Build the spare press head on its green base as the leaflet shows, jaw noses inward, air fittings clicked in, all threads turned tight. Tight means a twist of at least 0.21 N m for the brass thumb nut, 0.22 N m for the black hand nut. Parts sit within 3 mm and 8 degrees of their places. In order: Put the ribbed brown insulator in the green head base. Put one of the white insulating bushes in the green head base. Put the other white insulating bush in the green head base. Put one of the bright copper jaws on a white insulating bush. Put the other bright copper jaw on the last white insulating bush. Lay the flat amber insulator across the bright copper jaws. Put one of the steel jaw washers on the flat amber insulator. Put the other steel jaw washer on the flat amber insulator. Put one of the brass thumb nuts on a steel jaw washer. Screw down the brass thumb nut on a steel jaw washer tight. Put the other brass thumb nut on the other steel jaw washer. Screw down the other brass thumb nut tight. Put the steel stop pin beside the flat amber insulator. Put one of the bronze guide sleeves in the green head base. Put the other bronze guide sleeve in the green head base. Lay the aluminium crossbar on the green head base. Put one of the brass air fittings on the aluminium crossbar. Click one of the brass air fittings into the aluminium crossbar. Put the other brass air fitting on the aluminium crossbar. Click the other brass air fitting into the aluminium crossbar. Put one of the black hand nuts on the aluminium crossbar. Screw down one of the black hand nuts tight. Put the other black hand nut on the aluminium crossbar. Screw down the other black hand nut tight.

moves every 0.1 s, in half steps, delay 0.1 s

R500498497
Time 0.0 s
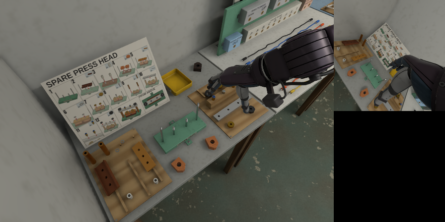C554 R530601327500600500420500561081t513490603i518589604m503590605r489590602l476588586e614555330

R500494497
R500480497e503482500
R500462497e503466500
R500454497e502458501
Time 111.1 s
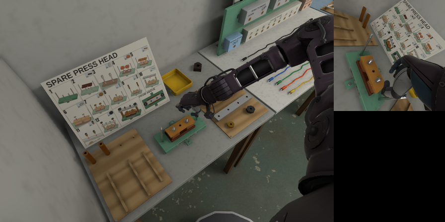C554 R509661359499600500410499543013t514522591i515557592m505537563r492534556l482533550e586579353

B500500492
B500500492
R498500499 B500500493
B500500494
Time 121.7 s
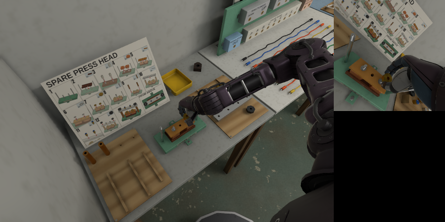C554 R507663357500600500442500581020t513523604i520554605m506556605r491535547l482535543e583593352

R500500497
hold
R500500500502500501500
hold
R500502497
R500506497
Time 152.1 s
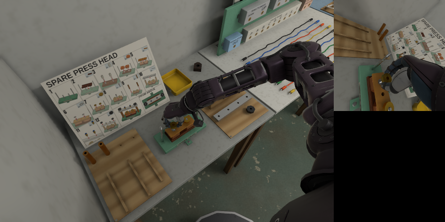C554 R495663348500600500401500517020t513522604i520555606m505555606r491536547l482535543e580595352

hold
hold
hold
R502500501
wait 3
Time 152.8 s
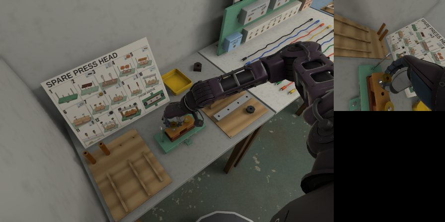C554 R495663348499600500401499517020t513522604i520555606m505555606r491536547l482535543e580595352

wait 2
R498502499t500515496
R500504497
R500508497
R500508497
R500510497
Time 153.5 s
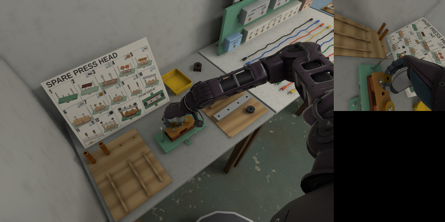C554 R495664348499600500401499517020t512522604i520555606m505555606r491536547l482535543e580596352

R500510497
R500510497
R500508497
R500508497
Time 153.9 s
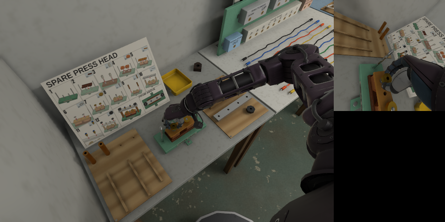C554 R495666348499600500401499517020t512522604i520555606m505555606r491536547l482535543e580597351

R498508499
R498508499
hold
R501502498
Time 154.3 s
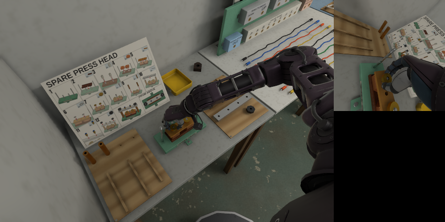C554 R495668348499600500401499517020t511522604i520554606m505555606r491536547l482535543e579598351

hold
Rt502514496
Rt502511497i499494498m500494498
Rt501504499i500498499m500498499
Rt500499500i500501500m500501500
Rt500497500i500503500m500503500
Rt500495500i500505500m500505500
Rt500491500i500510500m500510500r500500503l500500501
Rt501495500i500508500m500507500r500499503l500498505
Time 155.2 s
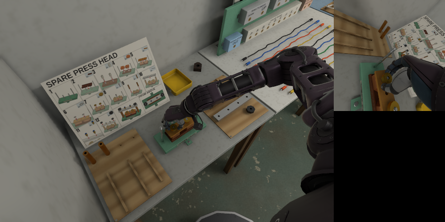C554 R495668348499600500401499517027t512519604i520558605m505558606r491536547l482535543e579598351

Ri500504500r500500504l500499503
Rr500499504
Rr500500503l501499502
R497500497l501499503
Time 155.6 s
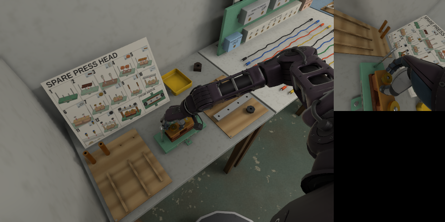C554 R495668348499600500401500517039t513514604i520565605m505565606r491535552l481534546e579598351

R488500498r500500502
R480500496501500498500
R475500492l500500501
R476500488r500499501
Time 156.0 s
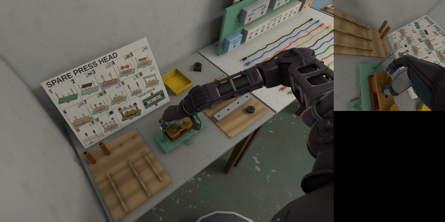C554 R493668348500600500401500517039t513513604i520565605m505565606r491535555l482533549e578599351

R475500487t501504500
R474498491t500507500
R472498500t500509500
R474498510t499511500
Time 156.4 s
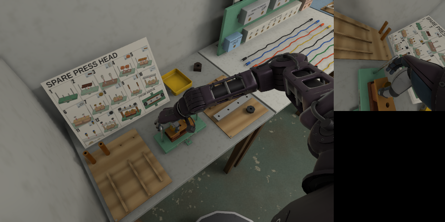C554 R489668346500600500401500517046t514507605i520565605m505565606r491534555l482533550e574603350

R482500519t497512499
R490500525t495510499
R503500528t493506499
R511500525t493501500
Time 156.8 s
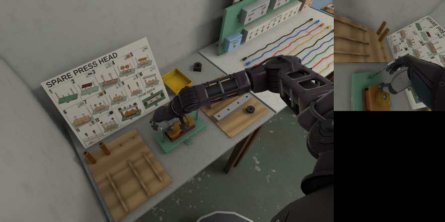C554 R485668349500600500401500517033t517519604i520565605m505565606r491534556l482533550e571604350

R520500517t493497500
R525500508t495494501
R525500498t496491501
R525500489t499488501
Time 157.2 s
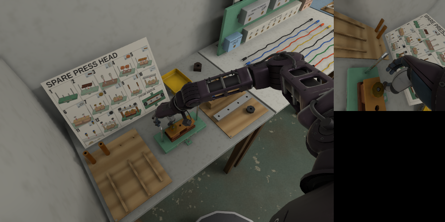C554 R487668352500600500401500517028t510525603i520565605m505565606r491534556l482533550e573601351

R519502480t502487501
R512500473t504488501
R501500470t508491501
R490498471t510495501
